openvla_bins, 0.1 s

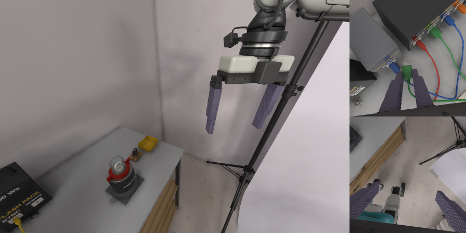R 159 24 311, 0 86 51, 99 -8 13, 128. L -755 571 21, -19 61 77, 87 -26 43, 21. Base. Camera 1390, 0 -86 -51

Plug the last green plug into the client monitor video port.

128 128 128 128 128 128 255 119 138 111 130 103 115 1 128 128 128
